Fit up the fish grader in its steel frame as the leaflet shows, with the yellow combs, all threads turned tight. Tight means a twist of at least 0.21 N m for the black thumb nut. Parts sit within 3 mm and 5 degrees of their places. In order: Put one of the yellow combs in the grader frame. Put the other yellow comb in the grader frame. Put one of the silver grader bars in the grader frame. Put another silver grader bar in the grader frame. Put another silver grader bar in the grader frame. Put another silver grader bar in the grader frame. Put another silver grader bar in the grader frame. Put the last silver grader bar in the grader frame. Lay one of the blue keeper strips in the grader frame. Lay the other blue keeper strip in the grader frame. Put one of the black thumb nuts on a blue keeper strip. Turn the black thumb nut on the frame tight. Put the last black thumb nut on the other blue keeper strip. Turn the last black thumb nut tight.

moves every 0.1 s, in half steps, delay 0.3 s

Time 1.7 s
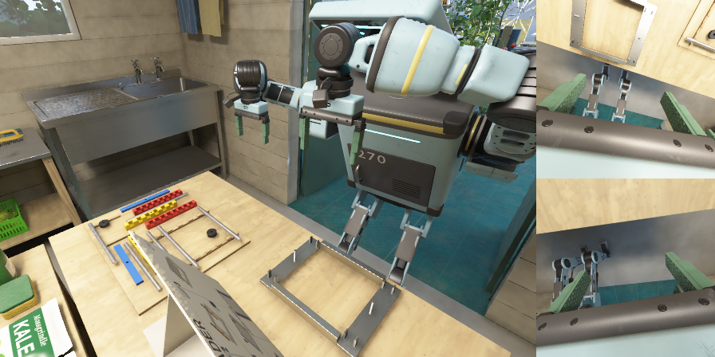C531 R481596477500600499424500565110e486571549 L528569389500600500424500565110e596530355

hold
B499499503
B498495510
B496489521
B494483531
B493478540
B491474549
B490471557
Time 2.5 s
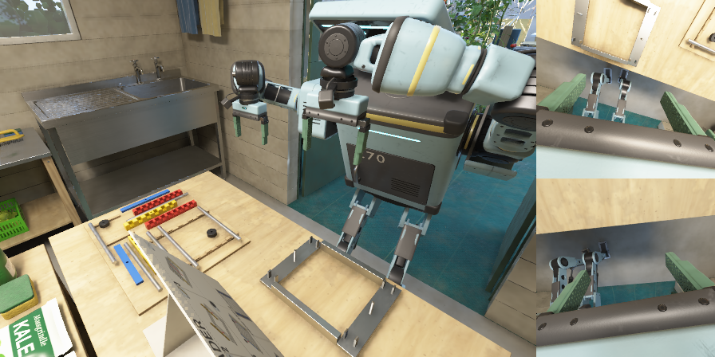C531 R478596474499600499420500560110e479571546 L531569388500600500421500561110e600530359

B489468562
B489465566
B489464568
B489463570
B488463570
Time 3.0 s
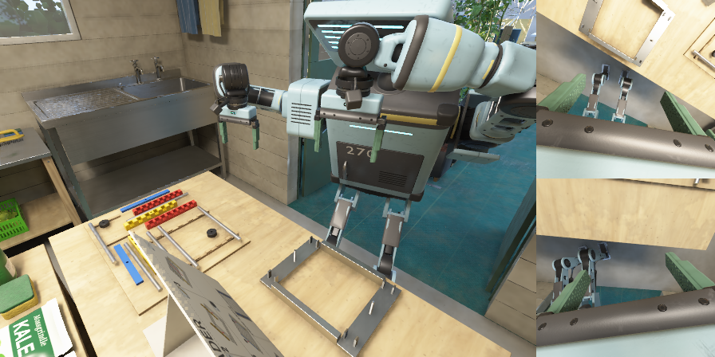C531 R469596461500600499409500542110e454571531 L539569388499600500409499542110e613530374

B488464568
B489466564
B490469559
B492473552
B493477545
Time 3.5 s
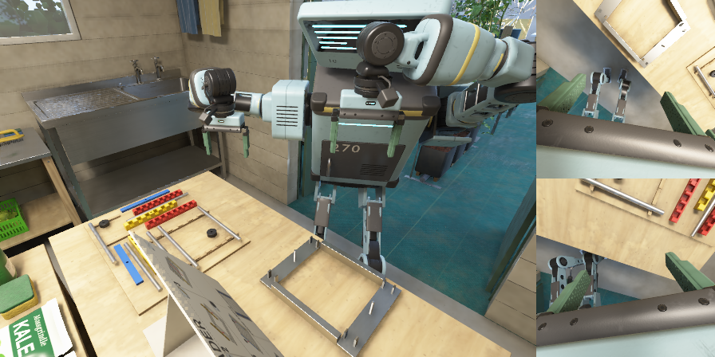C531 R462596443500600499401500517110e430571507 L548569391500600500402500517110e624530396

B494481536
B495487526
B497492516
hold
hold
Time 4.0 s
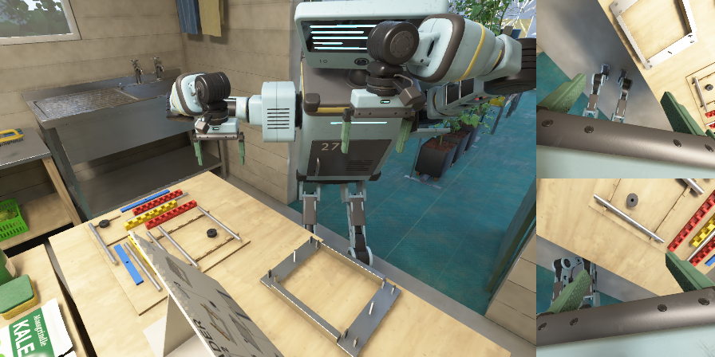C531 R460596431500600499400500502110e420571491 L553569393500600500400500502110e627530409

hold
hold
hold
hold
hold
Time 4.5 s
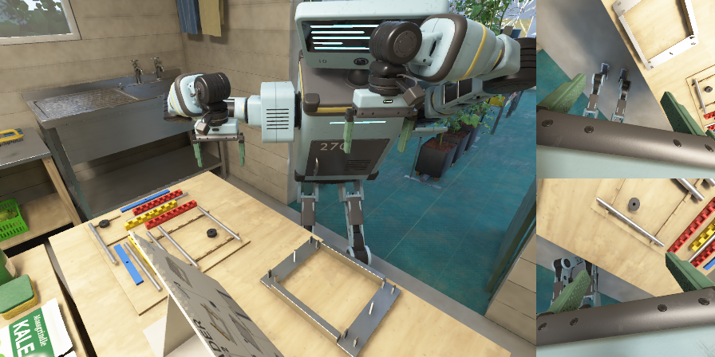C531 R461596429500600499400500500110e418571487 L554569393500600500400500501110e628530411

R486510503500502500460 L520506506
R470520503500506500460e501510530 L539510514
R455528506500514500460e504516539 L558514522
R447534507500520500460e505518547 L572520527
R435544508500524500460e507524553 L585524530
R425550509500530500468e511522553 L599526536
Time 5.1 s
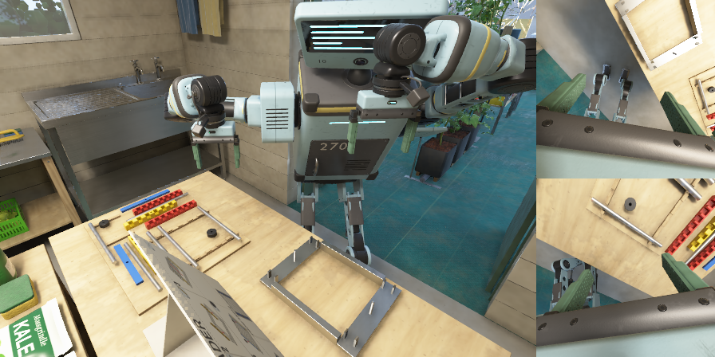C531 R457598430500600499400500502093e418572491 L558570394500600500400500500110e633531411

R415556510500534502500 L603528538
R410558511500536502500 L601528538
R404558511500536500500 L593526535e591524537
R403554511500536500500e510518525 L583522530502500498500e578520540
R406546511500536502500e507520515 L568518525e563520534
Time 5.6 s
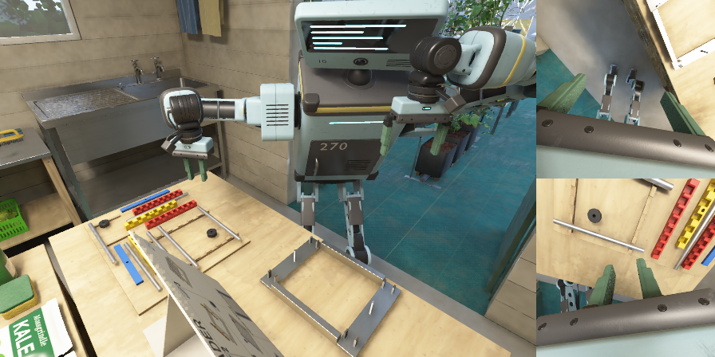C531 R438611432500600499404500527032e421577505 L582577403499600499400499500110e658535415

R413536510500532502500e503510506 L556516520e553520531
R421530508500528502500e502500504 L545512514
R429524507500524502500 L533508511
R439516504500518502500 L517504508
R449512503500514500500
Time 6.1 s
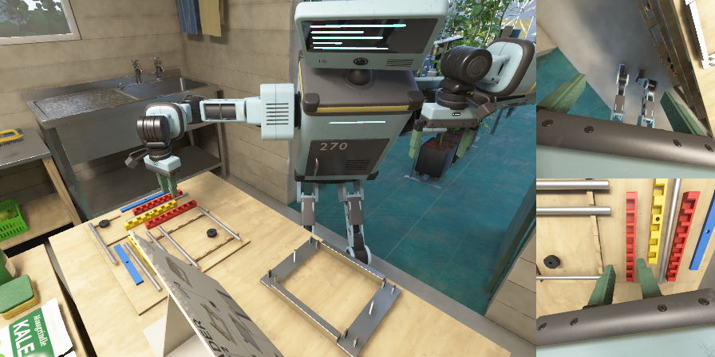C531 R413624435501600500418501557032e423580511 L603583411500600499400500501110e678541425

R460510502500508500500
R470506503
R484502502500502502500
hold
R500500500500500500500
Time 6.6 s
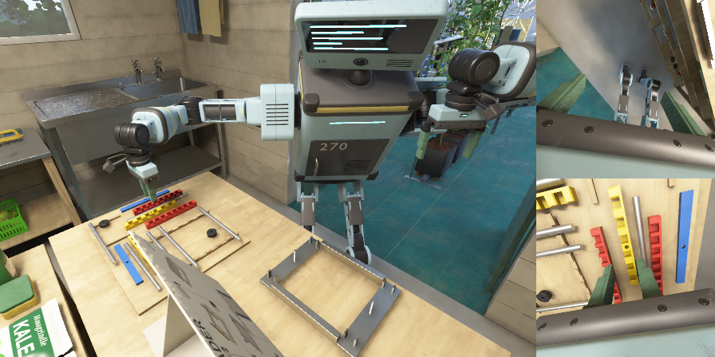C531 R397629437501600500428500569032e423580510 L608584412500600500400500500110e682543428

hold
R500502498
R503516494
R503532490e499518490
R501542492e500516496
R500544496
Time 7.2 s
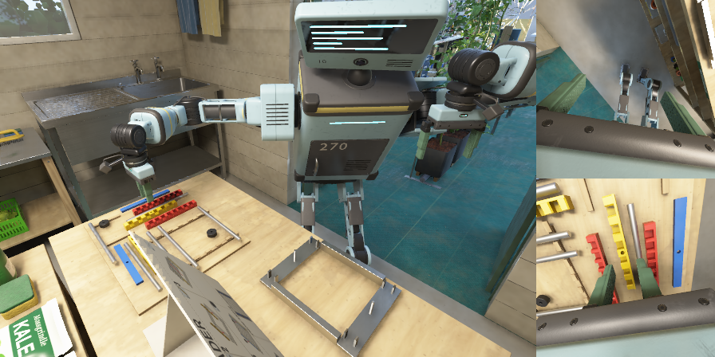C531 R395630437500600500428500570032e422581509 L608584412500600500400500500110e682543428

R502542500
R500534500
R500524500
R500516500
hold
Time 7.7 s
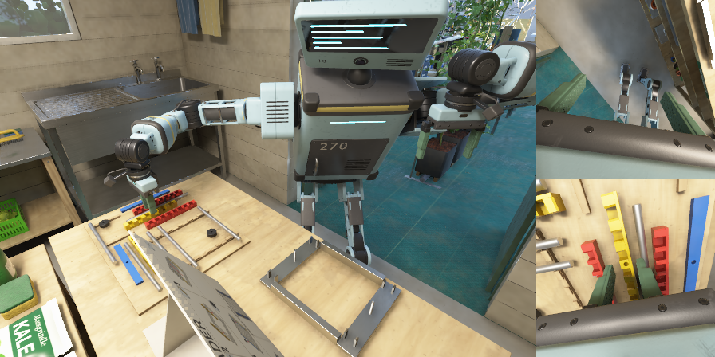C531 R396641436500600500428500570032e422583508 L608584412500600500400500500110e682543428

hold
R500500500500500500476
R500500500
hold
hold
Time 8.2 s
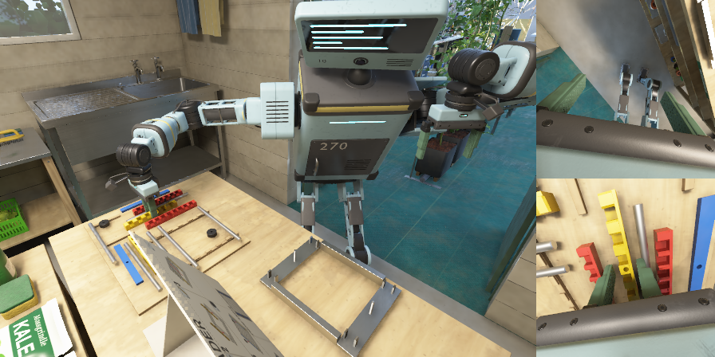C531 R396644436500600500428500570032e422583508 L608584412500600500400500500110e682543428

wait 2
R500480500
R500458500
R504440498
R513432493
R538434484
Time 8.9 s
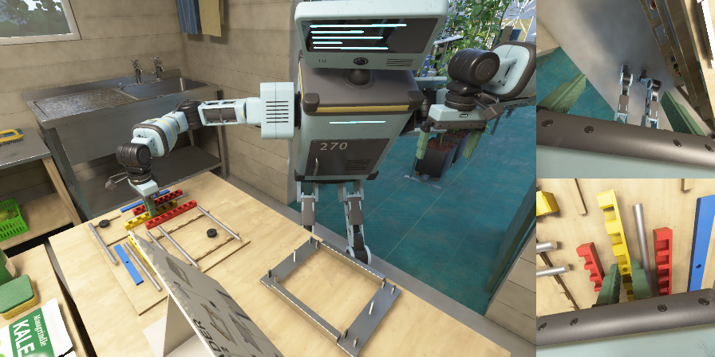C531 R396643436500600500428500570017e422583508 L608584412500600500400500500110e682543428

R565444470
R590466461500502500500e492486479
R607488456
R613498455
R611500453
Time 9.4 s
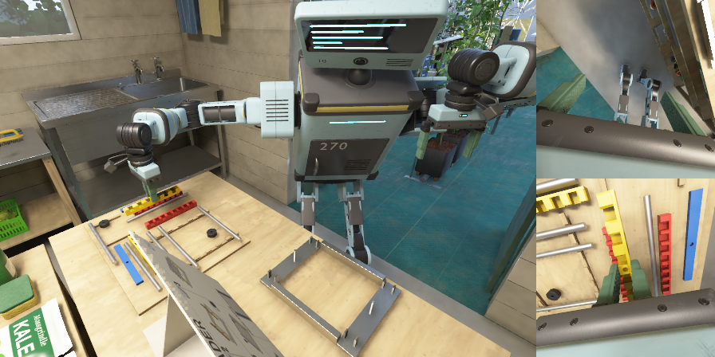C531 R406625431500600500429500570017e421582505 L608584412500600500400500500110e682543428

R611500453
R611500455500500498500
R611500455
R611500455
R611500453
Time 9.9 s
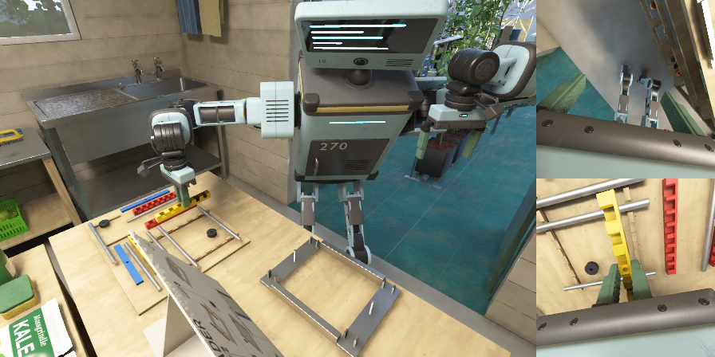C531 R433624419499600500429500571017e419579495 L608584412500600500400500500110e682543428

R611502453
R611504453500502500500e521472388 Le500500500
R607506454e529478386
R603510456e537482393
R594510459e544482400
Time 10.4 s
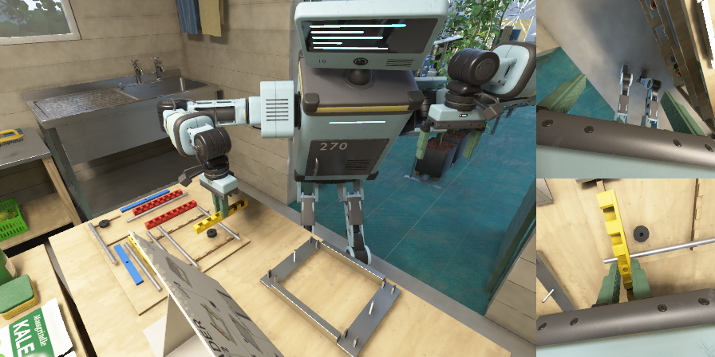C531 R464624406500600500429500571017e419572469 L608584412500600500400500500110e682543428

R586512464e545486412
R576512467e545486426
R563512472e542480440 L500500500e500500500
R552510477
R540508482
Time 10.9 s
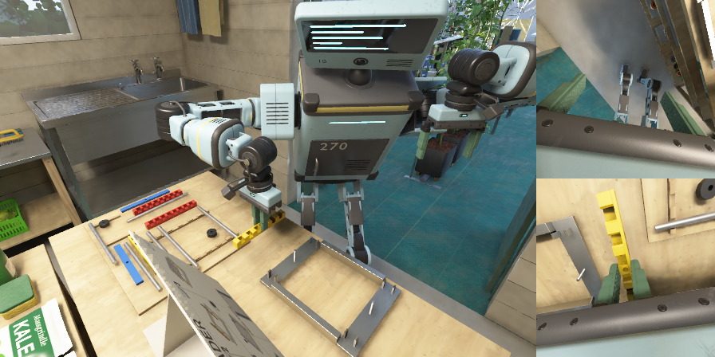C531 R493627394499600500430499571017e432566437 L608584412500600500400500500110e682543428

R529506487
R517502494
hold
hold
hold
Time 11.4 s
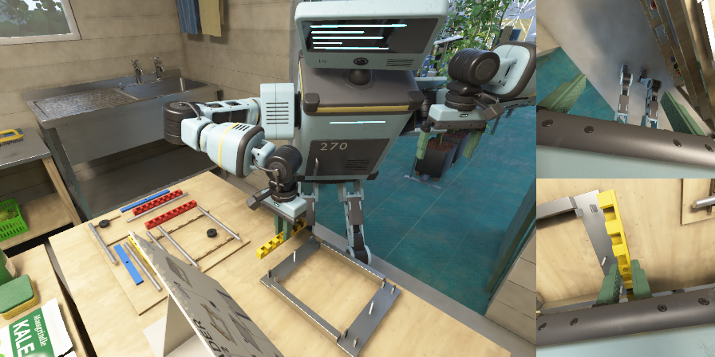C531 R505630389500600500430500571017e439563427 L608584412500600500400500500110e682543428

R509500489
R520502480
R526502476
R524502476498500498500
R518504482
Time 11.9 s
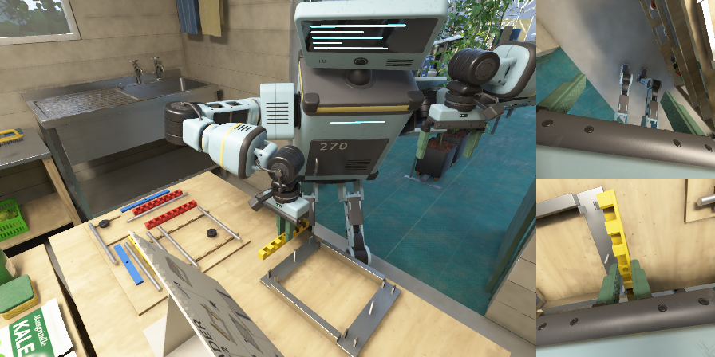C531 R506630388500600500430500571017e440563427 L608584412500600500400500500110e682543428

R509504489
R504506496
R502506498
R500508500
R500510500
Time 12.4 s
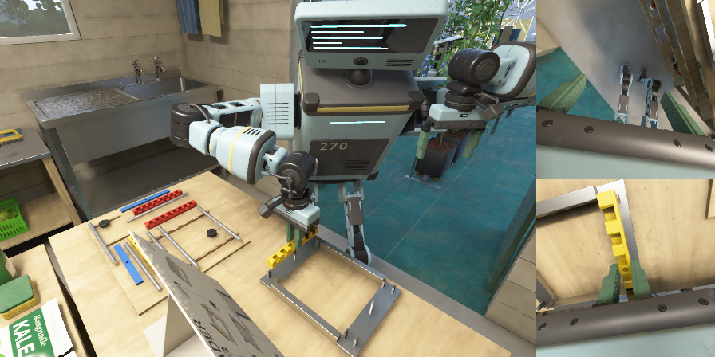C531 R512631383501600499430501571017e445563422 L608584412500600500400500500110e682543428

R500512500
R500514500
R500522500
R500528500
R500528500
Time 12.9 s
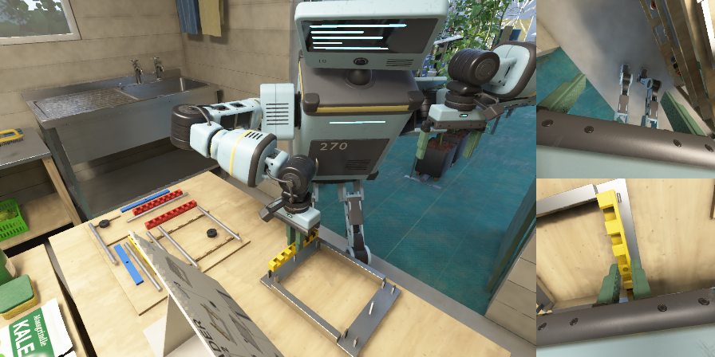C531 R512633383501600499430501571017e446564421 L608584412500600500400500500110e682543428

R500526502
R500520502e504500496
R498516500e502494498
R500510500e502496498
R500506500
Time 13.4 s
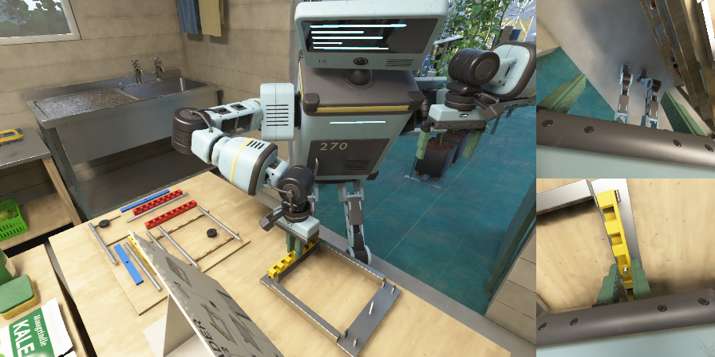C531 R512640382501600499430501571017e446566420 L608584412500600500400500500110e682543428

hold
R498502500500500500500
hold
hold
R500500500
hold
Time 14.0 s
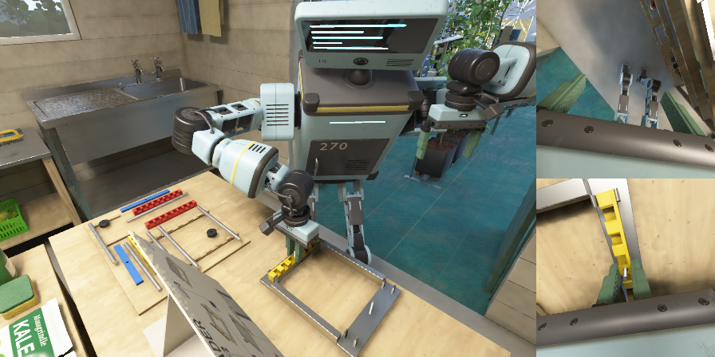C531 R512643382501600499429501571017e447566420 L608584412500600500400500500110e682543428

hold
hold
R500500500500500500510
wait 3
R500494500
R500476500
R498456500500498500500
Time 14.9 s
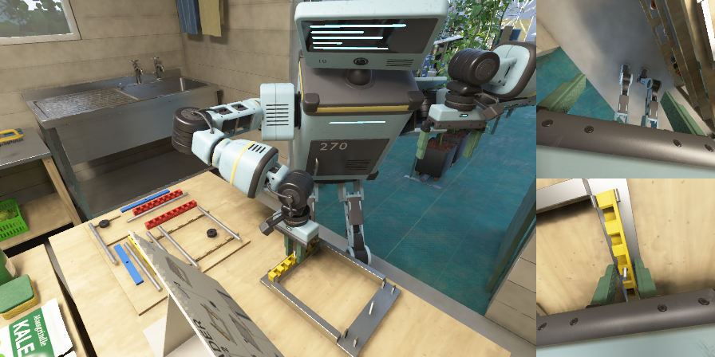C531 R512643382501600499429501571027e447566420 L608584412500600500400500500110e682543428

R492440501500494500500
R478434502500486500505
R447440503500472500500e464482541
R417454506500462500500e446498559
R395476510500454500500e439510572
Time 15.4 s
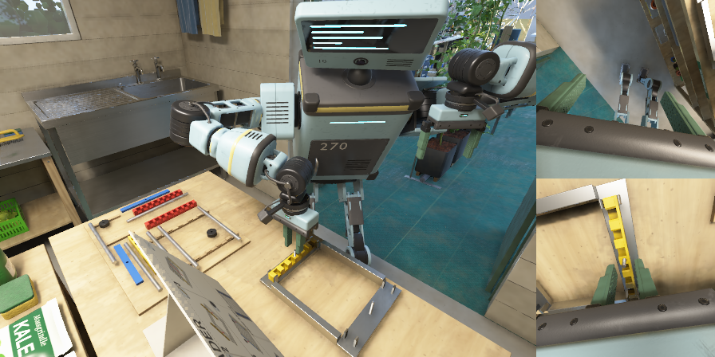C531 R510630383501600499426501567031e444560423 L608584412500600500400500500110e682543428

R384494511500448500500e442520575
R380502510502446500500e446528577
R381500508500448502500
R380502510500448502500
R381500508500448500500
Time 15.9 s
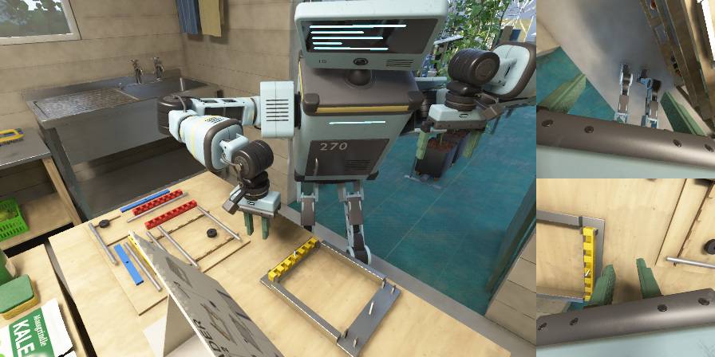C531 R485624385501600500406502534032e432562438 L608584412500600500400500500110e682543428

R383502509500448500500
R381502508500446502500
R381504508500446502500
R385506509500448502500
R389510509500450502500
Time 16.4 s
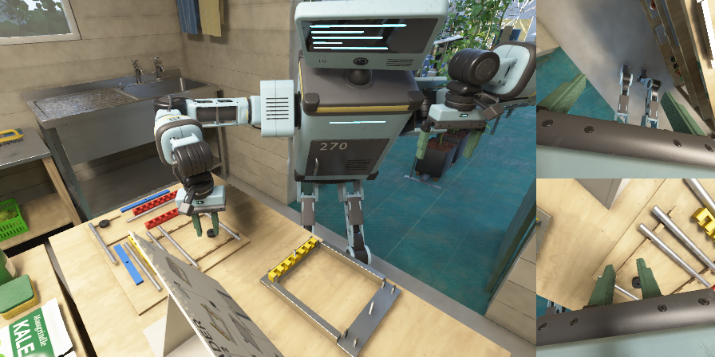C531 R451624388501600500401501486032e422567458 L608584412500600500400500500110e682543428

R399512508500456500500
R409512507500460500500
R423512505500468502500
R435512504498476502500
R447510503500484502500
